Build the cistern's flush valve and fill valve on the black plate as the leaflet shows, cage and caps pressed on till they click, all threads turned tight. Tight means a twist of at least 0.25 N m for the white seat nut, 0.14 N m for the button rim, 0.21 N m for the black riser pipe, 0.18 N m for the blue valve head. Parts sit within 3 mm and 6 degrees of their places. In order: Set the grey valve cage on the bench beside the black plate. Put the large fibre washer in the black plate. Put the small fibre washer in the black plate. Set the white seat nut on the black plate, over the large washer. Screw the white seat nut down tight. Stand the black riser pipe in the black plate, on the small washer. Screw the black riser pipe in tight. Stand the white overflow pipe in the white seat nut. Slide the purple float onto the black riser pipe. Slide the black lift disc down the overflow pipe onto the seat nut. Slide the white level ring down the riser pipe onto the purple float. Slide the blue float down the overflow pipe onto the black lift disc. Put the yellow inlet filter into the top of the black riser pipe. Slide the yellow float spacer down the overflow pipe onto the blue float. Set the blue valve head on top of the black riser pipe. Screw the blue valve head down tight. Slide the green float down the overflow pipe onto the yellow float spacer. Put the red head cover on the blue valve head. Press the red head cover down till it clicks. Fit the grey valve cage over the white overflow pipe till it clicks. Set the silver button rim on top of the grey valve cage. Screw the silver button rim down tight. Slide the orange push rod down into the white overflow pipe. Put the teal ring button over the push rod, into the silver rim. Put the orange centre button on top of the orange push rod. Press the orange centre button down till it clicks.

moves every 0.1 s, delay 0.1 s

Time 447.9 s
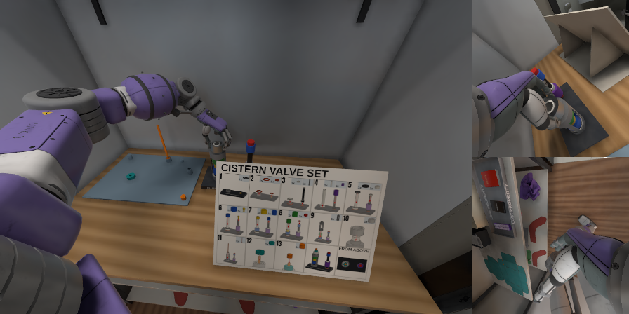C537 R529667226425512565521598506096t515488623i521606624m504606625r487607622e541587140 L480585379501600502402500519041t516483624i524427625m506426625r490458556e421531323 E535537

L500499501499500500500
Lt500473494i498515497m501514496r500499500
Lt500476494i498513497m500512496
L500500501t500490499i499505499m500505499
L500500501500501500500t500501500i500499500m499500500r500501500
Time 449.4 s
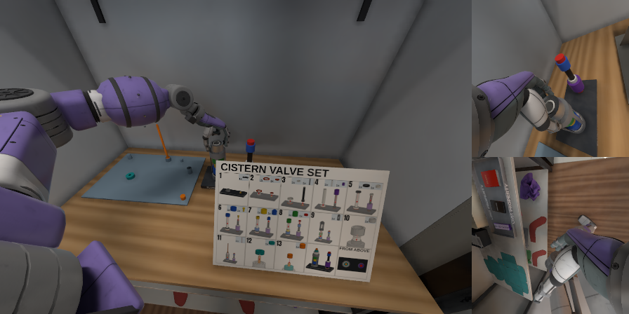C537 R529666226425512565521597506096t515488623i521606624m504606625r487607622e541586139 L480584379499600501421500439056t515489625i524418626m506419626r490460563e408529314 E535537

L500500501500456500500t500499500
L500499502501453500500
L500501501500450500500
L500500501500447500500
L500500501500445500500
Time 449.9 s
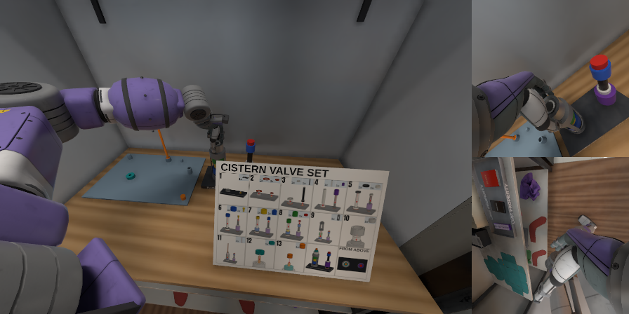C537 R529667226425512565521598506096t515488623i521606624m504606625r487607622e541586140 L480584379499600500489500401055t515488625i524418626m507419626r490460566e412527317 E535537

L500500501500444500500
L500501500500446501500e547491519
L500501499499446501500
L499500499499445501500e548497513
L500501499499444500500
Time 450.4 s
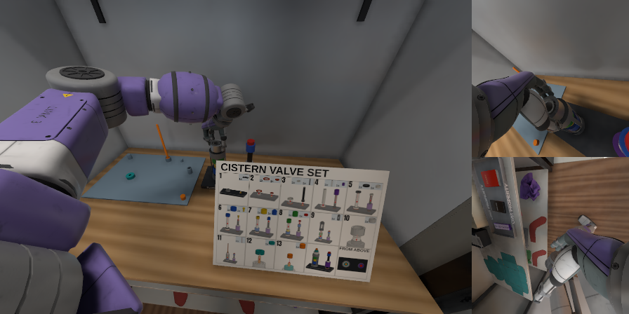C537 R529666226425512565521597506096t515488623i521606624m504606625r487607622e541586140 L480584380499600500576500435055t515488625i524418626m507419626r490460566e434523327 E535537

L500500500500445501500e548499507
L500501499499454501500e540497503
L501498500500474500500
L500500500500491500500
hold
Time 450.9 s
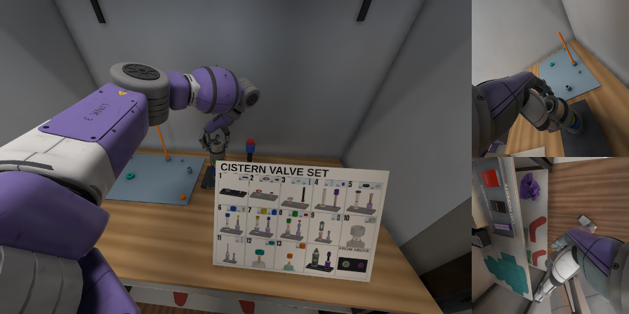C537 R529666226425512565521598506096t515488623i521606624m504606625r487607622e541586140 L480584379500600499599500511055t515488625i524418626m507419626r490460566e454523330 E535537

hold
hold
L500499500500501500500t500498500i499502500m500502500
L500499499t500495500i499505500m500506500
L500499499500502500500
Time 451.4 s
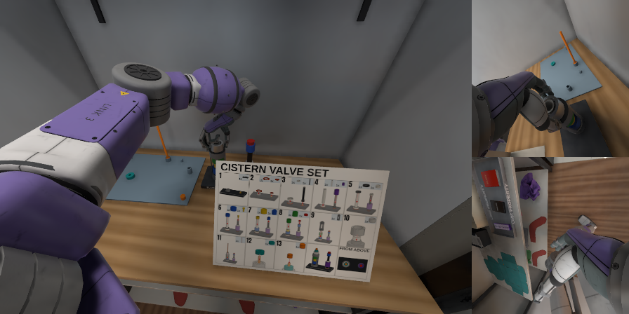C537 R529666226425512565521597506096t515488623i521606624m504606625r487607622e541586140 L480584379500600499599501511053t515487625i524419626m507419626r490460566e454523330 E535537

Lt500496500i500505500m500506500
L501500500500502500500t500501500i500506500m500506500
Li500506500m500501500
Lt500496499i500503499m500503499
L501500500500505500500t501484497i499507498m500508497r500500498
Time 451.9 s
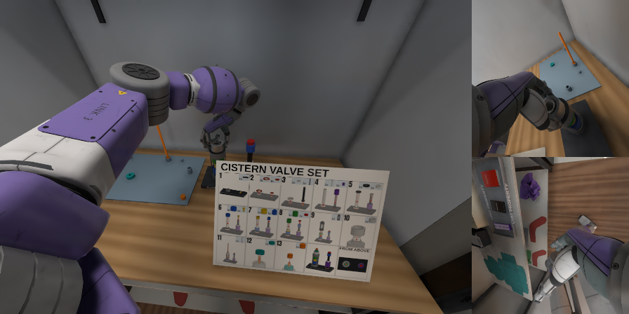C537 R529666226425512565521597506096t515488623i521606624m504606625r487607622e542586140 L480584379499600499600501509046t515486625i524425626m506425626r490460566e454523330 E535537

L501500501500523500500t501473494i499512497m499513496r500500497
L500499501500541499500t501472493i499515497m499515495
L500499501500552499500t502472493i499517496m500516495r500500497e459489493
L500499501501552500500m500516495r500500497
L501499500501554500500m500515495
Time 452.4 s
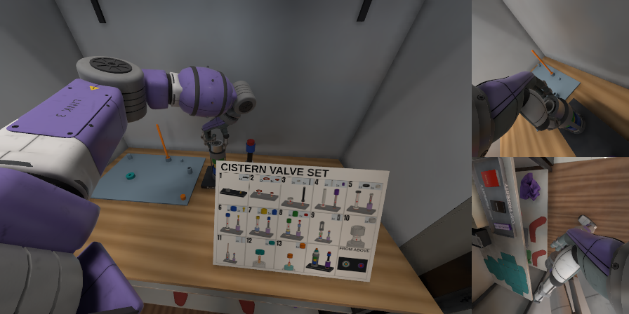C537 R529667226425512565521597506096t515488623i521606624m504606625r487607622e542586140 L480584379499600499587500452042t514483624i524426625m506427625r490460562e443521329 E535537

L501499500500552500500t503471493i498515497r500500497
L501499500499552500500e455505482
L501499500500552500500r500499497
L501499499500554499500
L501500499500553499500
